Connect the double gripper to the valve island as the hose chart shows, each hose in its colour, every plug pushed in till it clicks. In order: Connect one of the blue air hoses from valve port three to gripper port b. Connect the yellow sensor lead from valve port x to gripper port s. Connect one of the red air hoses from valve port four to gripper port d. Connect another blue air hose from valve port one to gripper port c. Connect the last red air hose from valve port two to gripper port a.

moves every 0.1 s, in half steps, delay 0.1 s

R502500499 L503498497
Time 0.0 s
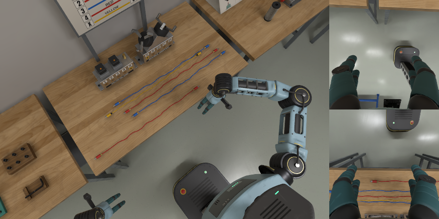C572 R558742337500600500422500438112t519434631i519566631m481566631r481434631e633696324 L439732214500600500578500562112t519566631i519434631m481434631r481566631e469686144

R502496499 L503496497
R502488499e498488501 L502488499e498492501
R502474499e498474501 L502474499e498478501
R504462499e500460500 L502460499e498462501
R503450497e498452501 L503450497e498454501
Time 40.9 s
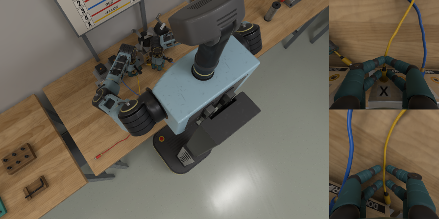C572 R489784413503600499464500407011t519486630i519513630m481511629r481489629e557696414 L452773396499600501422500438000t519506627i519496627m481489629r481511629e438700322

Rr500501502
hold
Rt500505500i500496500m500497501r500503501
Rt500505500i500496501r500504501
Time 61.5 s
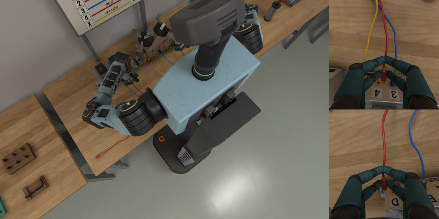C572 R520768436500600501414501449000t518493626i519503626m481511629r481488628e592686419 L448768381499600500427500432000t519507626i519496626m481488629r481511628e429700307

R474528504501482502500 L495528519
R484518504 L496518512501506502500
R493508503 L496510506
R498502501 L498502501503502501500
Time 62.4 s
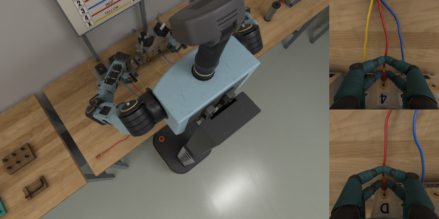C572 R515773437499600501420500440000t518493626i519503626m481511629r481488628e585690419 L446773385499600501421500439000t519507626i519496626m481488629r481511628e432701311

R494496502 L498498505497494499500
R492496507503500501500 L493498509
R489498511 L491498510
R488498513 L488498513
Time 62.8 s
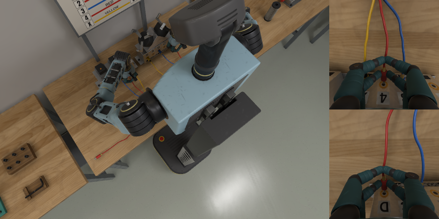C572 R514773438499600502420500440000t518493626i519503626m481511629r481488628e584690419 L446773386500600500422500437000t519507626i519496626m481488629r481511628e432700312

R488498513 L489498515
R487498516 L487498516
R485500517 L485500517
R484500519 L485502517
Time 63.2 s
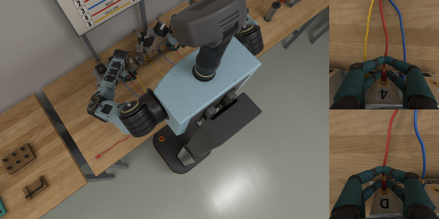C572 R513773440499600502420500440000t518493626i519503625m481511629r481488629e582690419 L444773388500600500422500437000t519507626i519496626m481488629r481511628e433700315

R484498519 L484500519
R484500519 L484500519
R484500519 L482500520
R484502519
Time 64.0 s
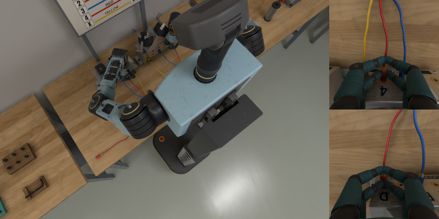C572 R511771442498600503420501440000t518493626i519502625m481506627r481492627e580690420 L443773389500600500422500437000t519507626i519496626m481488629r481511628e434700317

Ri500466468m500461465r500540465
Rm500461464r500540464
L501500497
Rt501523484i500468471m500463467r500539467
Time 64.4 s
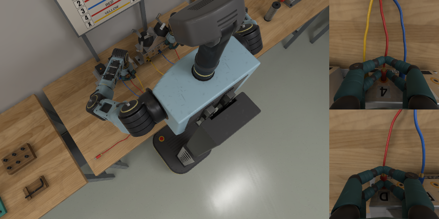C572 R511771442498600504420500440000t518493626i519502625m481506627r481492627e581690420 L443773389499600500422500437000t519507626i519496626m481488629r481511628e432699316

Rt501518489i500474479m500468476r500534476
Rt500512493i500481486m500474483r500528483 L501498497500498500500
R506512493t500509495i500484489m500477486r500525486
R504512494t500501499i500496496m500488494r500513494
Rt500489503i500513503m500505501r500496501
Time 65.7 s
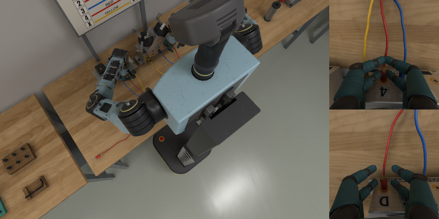C572 R512773441499600502420500440030t519477631i519523631m481522631r481478631e581691420 L443773389499600500423500436000t519507626i519496626m481488629r481511628e432699315

hold
Rt500501500
hold
Rt500501500i500499500
Rt500501500
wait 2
R500498500498500501500t500509500i500492500m500495500r500505500
Rt500510500i500490500
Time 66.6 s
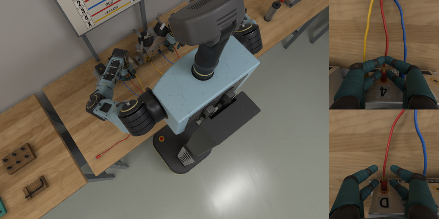C572 R512773441500600501420500440025t519479631i519521631m481521631r481479631e581691420 L443773389499600500423500436000t519507626i519496626m481488629r481511628e432699315

Rt500505500i500493500m500495500r500505500
Rt500504500i500496500m500495500r500505500
Ri500497500m500495500r500505500
Rt500502499i500498499m500497499r500503499
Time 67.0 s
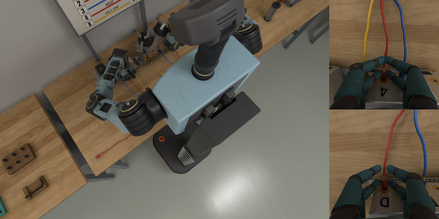C572 R512773441500600500420500440009t519487631i519513631m481515631r481485631e581691420 L443773389499600500423500436000t519507626i519496626m481488629r481511628e432699315

Rt500509495i500486493m500485493r500515493
Rt500516491i500475486m500474485r500526485
R501498497t500522487i500468479m500465477r500535477
Rt500531477i500457460m500454458r500546458
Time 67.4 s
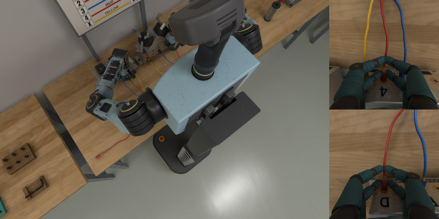C572 R512773441500600500420500440001t519491629i519509629m481513631r481487631e581691420 L443773389499600500423500436000t519507626i519496626m481488629r481511628e432699315

R501496497t500532476i500457459m500453457r500547457
Rr500546457
hold
hold
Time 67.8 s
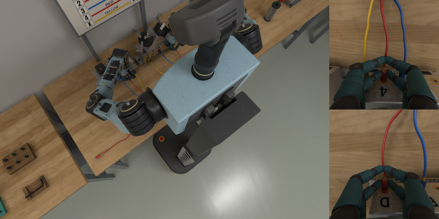C572 R512773441500600500420500440000t519492629i519506628m481512630r481489630e581691420 L443773389499600500423500436000t519507626i519496626m481488629r481511628e432699315

hold
hold
R501494497
hold
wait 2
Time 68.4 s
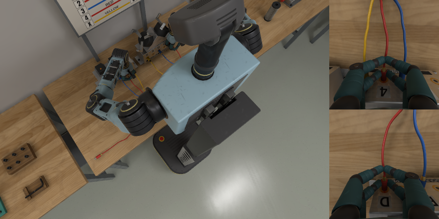C572 R512773441500600500420500440000t519492629i519506628m481512630r481489630e581691420 L443773389499600500423500436000t519507626i519496626m481488629r481511628e432699315

R499496498
R498496501
R494496507
R489496511
R488496513t500531477
R489496515
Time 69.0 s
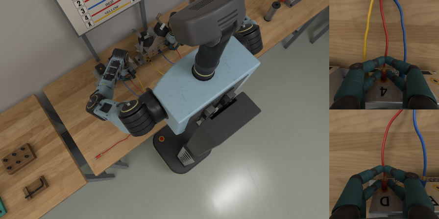C572 R512773442500600499420500440000t519492629i519506628m481512630r481489630e580691420 L443773389499600500423500436000t519507626i519496626m481488629r481511628e432699315

hold
R491494510
R499494503 Lm500545460
R504494494
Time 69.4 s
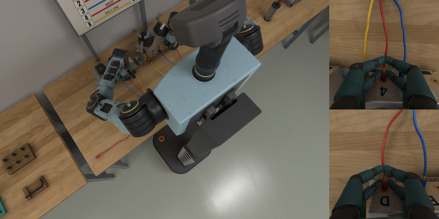C572 R511773442501600499420500440000t519492629i519506628m481512630r481489630e579691420 L443773389499600500423500436000t519507626i519496626m481488629r481511628e432699316

R505494491
hold
hold
L500500496
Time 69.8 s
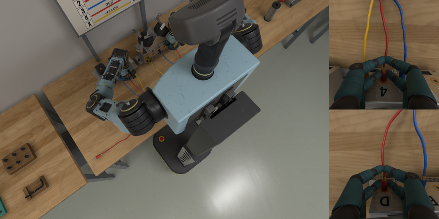C572 R512773441500600500420500440000t519492629i519506628m481512630r481489630e580691420 L443773389499600500423500436000t519507626i519496626m481488629r481511628e432699315

hold
Ri500459461m500454458r500545458 Lt499475483i500535467m500544461r500457462
R500496496t500523486i500468475m500462472r500537472 L499498498t499483490i500527479m500536474r500465475
R501496497t500504497i500491494m500485492r500514492 Lt500499500i500505497m500514493r500488494
Rt500489502i500512502m500506500r500494500 Lt500512504i500486504m500494501r500507502
Rt500487502i500515502m500509501r500491501 Lt500514505i500482505m500491502r500510502
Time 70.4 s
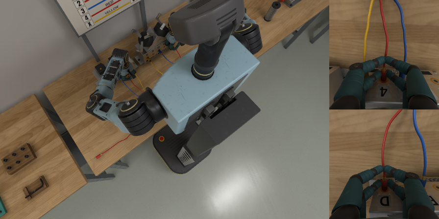C572 R512773441500600500420500440000t519491629i519507629m481513630r481488630e580691420 L443773389499600500423500436000t519507626i519496626m481487629r481512629e432699315

Rt500486503i500516503m500509501r500490501 Lt500515504i500480505m500491502r500510502
R501496497t500493501i500510502r500493501 Lt500506502i500489503m500493502r500507502
R503492497500502500500t500499500i500503500m500502500r500497500 L502492495500498500500i500497501m500498501r500502501
R508482493500506500500i500499500r500500501 L503482490500494500500i500501500
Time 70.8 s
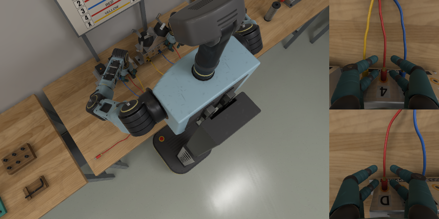C572 R512772441500600500420500440027t519478631i519522631m481521631r481479631e581691420 L443773389499600500423500436028t519522631i519478631m481479631r481521631e432699315

R517468489500514500500m500499500r500501500 L505468481500486500500t500499500m500501500
R529460486500520500500e535478506 L508460471499480498500
R544460487500530500500e546474503 L513458462499472498500
R557466486500536500500 L516464455499464498500
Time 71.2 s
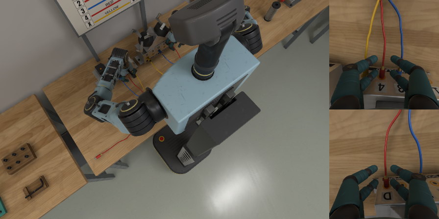C572 R514769440500600500417500445026t519479631i519521631m481521631r481479631e585688420 L444769388499600500426500432026t519521631i519479631m481479631r481521631e430699312

R568474486499542498500 L519474451500460500500
R573484488499544498500 L520484449500456500500
R575492489499546498500 L522494446497456499500
R575498489500546500500 L522500446499454498500
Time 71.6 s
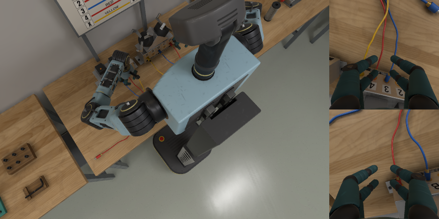C572 R526763438500600500405500468025t519479631i519521631m481521631r481479631e596684419 L447763379500600501446500416026t519521631i519479631m481479631r481521631e428699305

R578504490500546500500 L521506444499456498500
R578510490500546500500 L522510446500456500500
R580512490497546499500 L522512446498456501500
R579512488497544499500 L521514444498454501500
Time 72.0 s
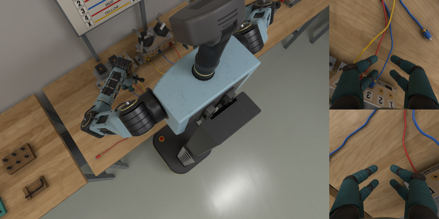C572 R539763437500600501400500497025t519479631i519521631m481521631r481479631e607678416 L451764369500600501472501404026t519521631i519479631m481479631r481521631e429701296

R577512488500544500500 L521514444500454500500
R577512488500546500500 L519514445500456500500
R577512488500546500500 L522512446499456498500
R578512490500546500500 L522514446499456498500
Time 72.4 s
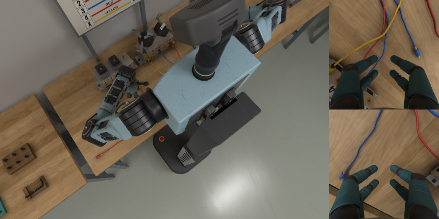C572 R553766435500600500403500525025t519479631i519521631m481521631r481479631e615672412 L455766360500600500500500400026t519521631i519479631m481479631r481521631e430703288

R578514490500546500500 L522514446500454500500
R580514490499546498500 L521514444500456500500
R577516488499544498500 L521516444500456500500
R575518489500544500500 L520520447500456500500
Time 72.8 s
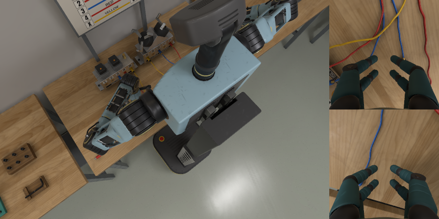C572 R566768434499600500412499548025t519479631i519521631m481521631r481479631e621665409 L458768352500600500524500403026t519521631i519479631m481479631r481521631e432703279

R571524489500542500500 L519526451500458500500
R565530491500538500500 L516530455500462500500
R551530493500532500500 L514532464500470500500
R538526493502524499500 L510528472500478500500
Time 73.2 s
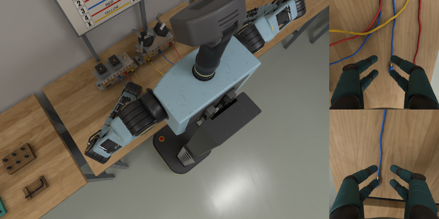C572 R579772432500600500429500570025t519479631i519521631m481521631r481479631e624660407 L462772343500600500549500413026t519521631i519479631m481479631r481521631e435703272

R522516496502514499500 L508520482500486500500
R511508496
R503502497500502500500
hold
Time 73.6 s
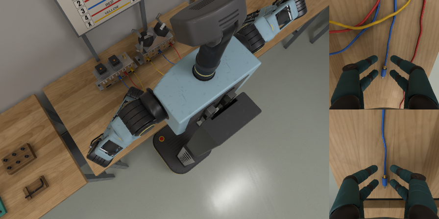C572 R586777432500600500439500579025t519479631i519521631m481521631r481479631e624660407 L464777338500600500561500420026t519521631i519479631m481479631r481521631e436704269

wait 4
R499500498
hold
hold
hold
R503506501 L495504493500506500500
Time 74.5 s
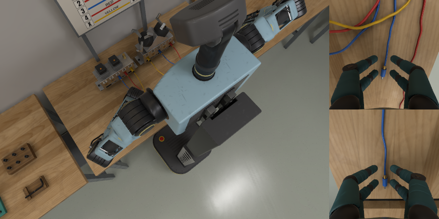C572 R585777432500600500439500579025t519479631i519521631m481521631r481479631e624661407 L464777338500600500561500420026t519521631i519479631m481479631r481521631e436704269

R506512504 L491510488500514500500
R510522509500502500500 L485520484500522500500
R512526513 L484526483500524500500
R511528511 L486530486499518498500
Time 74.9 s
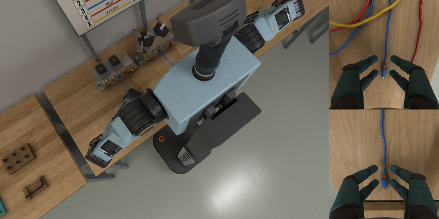C572 R586779433500600500439500580025t519479631i519521631m481521631r481479631e623662407 L463779337500600500555500416026t519521631i519479631m481479631r481521631e436702269

R509526505 L491530488500510500500
R504520500 L495526493500504500500
R501514497 L499518496
R501508497
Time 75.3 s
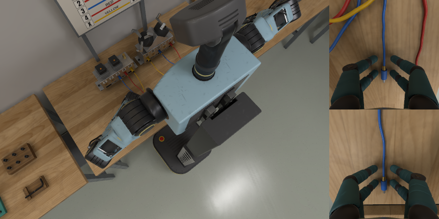C572 R588784435500600500440500580025t519479631i519520631m481520631r481479631e622666408 L461784335500600500547500412026t519521631i519479631m481479631r481521631e435702268

Rt500505500i500494500m500495500r500505500 Lt500495500i500507500m500505500r500495500
Rt500507498i500490497m500490497r500509497 Li500511500m500509500
Rt500521491i500468484m500468484r500531485 Lt500495500i500506500m500506500r500495500
Rt500532481i500454466m500454466r500546466 Lt500494500i500506500m500506500r500494500
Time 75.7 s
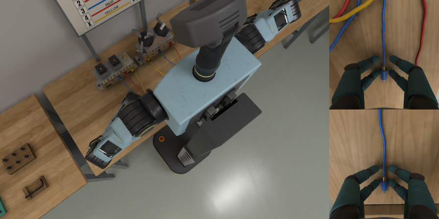C572 R588784434500600500440499580015t519484630i519516630m481516630r481484630e622666408 L461784335500600500547500412017t519517631i519484632m481483631r481518631e435702269

Rt500530480i500458463m500456462r500544462 Lt500495500i500505500m500505500r500494500
Rt500527482i500464467 Lt500495500
Ri500465468r500544462 Lt500493497i500511496m500511496r500489496
Lt500481490i500530483m500530483r500470483
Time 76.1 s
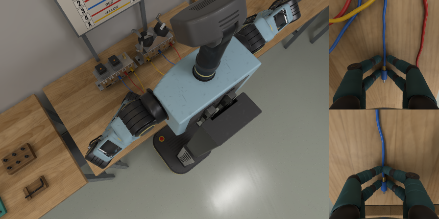C572 R588785435500600500440500580000t519491627i519504625m481511628r481488628e622667408 L461784335500600500547500412008t519512631i519487632m481486632r481515632e435702269

Lt500474482i500539469m500542468r500459469
Rm500457462 Lt500478487i500532477m500537475r500464476
Lt500482490i500527483m500532481r500469482
Lt500479488i500531479m500536477r500465477
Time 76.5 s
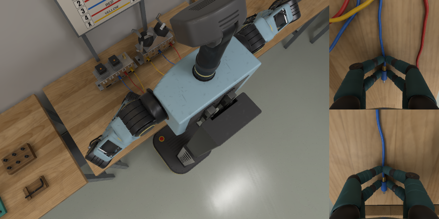C572 R588785435500600500440500580000t519491627i519503625m481511628r481488628e622667408 L461784335499600500547500412000t519508629i519493629m481488630r481512630e435702269

Li500532478m500536476r500464477
hold
Ri500466469 Li500531478
R499500498 L501504497t500473483i500538469m500542467r500458468
R497492499500496500500 L499496498499504498500t500469477i500542460m500547457r500453458
R491482499500490500500 L497486499499508498500i500542459m500547456r500453457
R482464499500482500500 L493466503502516499500t500468476r500453456
R473450496500474500500 L486452508502524499500
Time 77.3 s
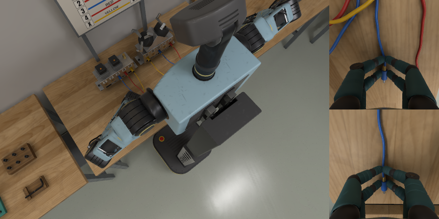C572 R587783435500600500437500578000t519491627i519503625m481511628r481488628e622666408 L460783336500600499544499410000t519508629i519494629m481489630r481512630e435702269

R460442492500466500500 L479444513500530500500
R449442492500460500500 L474442517500534500500
R439442494500458500500 L470442521500538500500
R431446495500456500500 L467444524500540500500
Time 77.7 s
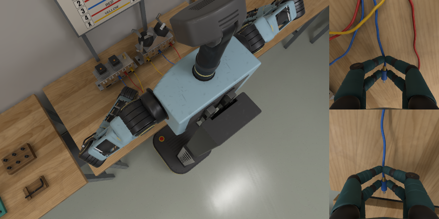C572 R580773434500600501422500563000t519491627i519503625m481511628r481488628e623661407 L457773338500600500527500404000t519508629i519494629m481489630r481512630e431698269

R427452495500456500500 L465450525500540500500
R422460494500456500500 L461460526500538500500
R420472493500456500500 L459472527500538500500
R415484491500456500500 L457484528500538500500
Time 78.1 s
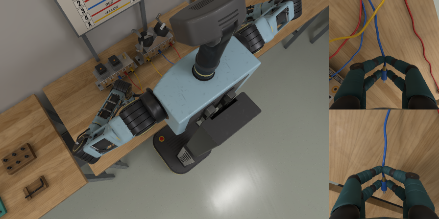C572 R566765434500600501408500539000t519491627i519503625m481511628r481488628e622662409 L450765343500600500502500400000t519508629i519494629m481489630r481512630e426694272

R411494493500456500500 L456494530501540502500
R406498492500456500500e452556526 L454498531501540502500
R406500492500456500500 L454500531501540502500
R406500492500456500500 L454500531500538500500
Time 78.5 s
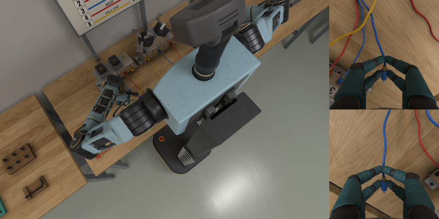C572 R550764432500600500401500512000t519491627i519503625m481511628r481488628e616671412 L442763349500600500478500403000t519508629i519494629m481489630r481512630e424693276

R408500492501456502500 L454502531500538500500
R408500492503456501500 L455500533501538502500
R408500490503456501500 L456500530501540502500
R408502492503456501500 L456502530501540502500
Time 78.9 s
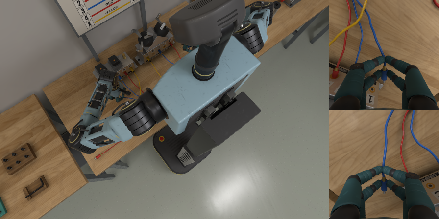C572 R534764431500600501401500484000t519491627i519503625m481511628r481488628e605681416 L433764355500600500455500411000t519508629i519494629m481489630r481512630e422693280

R408504492501456502500 L456504530503540501500
R415510491500456500500 L458510530503538501500
R420518489500456500500 L462518524501538502500
R432526491501460502500 L468526522500536500500
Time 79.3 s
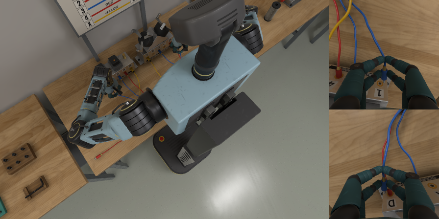C572 R517766430500600501409500458000t519491627i519503625m481511628r481488628e592688418 L426765361500600501434500425000t519508629i519494629m481489630r481512630e421692285

R446532494501466502500 L474532517501530502500
R460532497501474502500 L480532514501522502500
R475524502503484501500 L487526512501514502500
R486516503 L491516510
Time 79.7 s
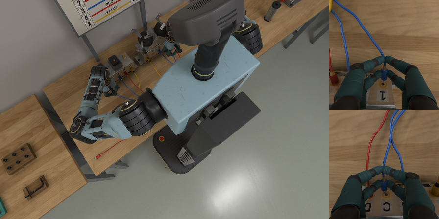C572 R508771429500600500420500441000t519491627i519503625m481511628r481488628e581692418 L421771364499600500422500437000t519508629i519494629m481489630r481512630e422693290

R495508504501498502500i500465468
L499502503
hold
Rt500525483
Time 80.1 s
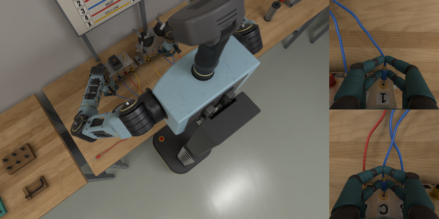C572 R506773430499600501421500439000t519493626i519503625m481511628r481488628e578693418 L420773365499600501421500439000t519508629i519494629m481489630r481512630e423694292

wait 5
R504500499
hold
hold
R501498502500502500500 L503498501499500498500
R499498503499504498500 L501498504499498498500
R495498504499504498500m500456462 L500498504499498498500
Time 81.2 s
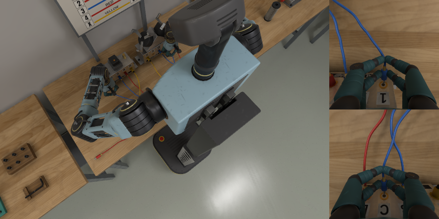C572 R507773430499600501420500439000t519493626i519503625m481511628r481488628e579693418 L420773365499600501421500439000t519508629i519495628m481489630r481512630e423694292

R495498504 L498498505
R494498507 L494498507
R494498511m500456461r500545461 L493498509
R493498514t500526482 L492498512
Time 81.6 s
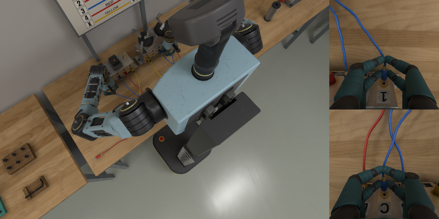C572 R506773431500600500419500441000t519493627i519503625m481511629r481488629e577693418 L419773367500600500422500438000t519508629i519495628m481489630r481512630e423695293

R491498514 L493498514
Rm500456460 L491498510
R495500509
Rr500545460
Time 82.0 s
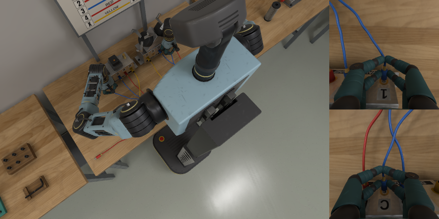C572 R504773433500600500420500441000t519492627i519503625m481511629r481488629e575693418 L418773368500600500421500438000t519508629i519495628m481489630r481512630e423695296

hold
hold
L499500503
R497500503 L498500505
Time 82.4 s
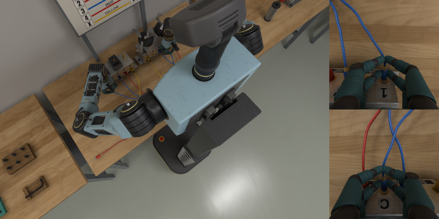C572 R504773433500600500420500441000t519492627i519503625m481511629r481488629e575693418 L418773369501600500421500438000t519508629i519495628m481489630r481512630e423695296

R495500509 L495500509
R490500513 L492500512
R488500518 L488500518
R485500521 L485500521
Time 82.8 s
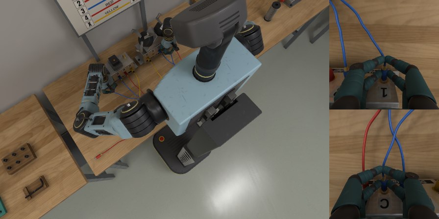C572 R504773433500600500420500441000t519492627i519503625m481511629r481488629e574693418 L418773369500600500421500438000t519508629i519495628m481489630r481512630e423695297

R484500524 L484500524
R484502524 L484502524
hold
R492502512 L492502512
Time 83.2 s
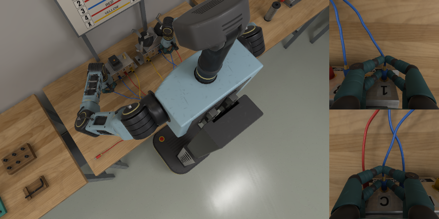C572 R503773435500600500420500441000t519492627i519502625m481511629r481488629e572693418 L417772370501600500422500438000t519508629i519495628m481489630r481512630e424695299

R499502503 L499500503
R504502499 L503500497
R504502499
hold
